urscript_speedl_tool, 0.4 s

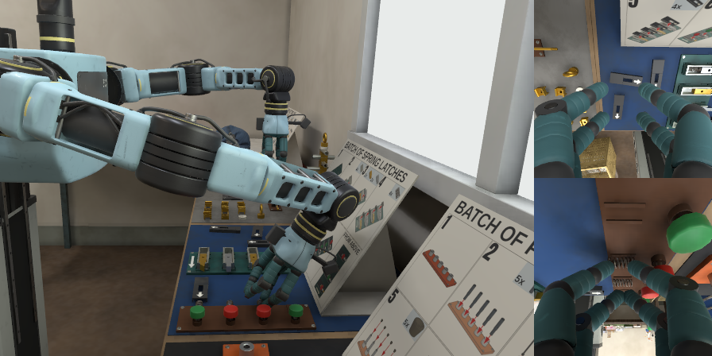R 2 381 689, -55 83 -7, 13 0 -99, 13, tips 19 -16 131, 19 13 131, -19 7 131, -19 -6 131. L 27 229 1092, 0 100 0, 10 0 -99, 30, tips 18 23 131, 19 -23 131, -19 -23 131, -19 23 131. Base. Camera 419, 1 24 97, 100 -4 0

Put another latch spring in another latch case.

speedl(in_tool([-0.013, 0.000, -0.021, 0.00, 0.00, 0.00]), a=5) # right
rq_move(255) # right
set_thumb([0.000, 0.000, 0.000]) # right
set_index([0.000, 0.000, 0.000]) # right
set_middle([0.000, 0.000, 0.000]) # right
set_ring([0.000, 0.000, 0.000]) # right
speedl(in_tool([0.000, 0.000, 0.000, 0.00, 0.00, 0.00]), a=5) # left
rq_move(186) # left
set_thumb([0.000, 0.000, 0.000]) # left
set_index([0.000, 0.000, 0.000]) # left
set_middle([0.000, 0.000, 0.000]) # left
set_ring([0.000, 0.000, 0.000]) # left
set_base([0.000, 0.000, 0.000])
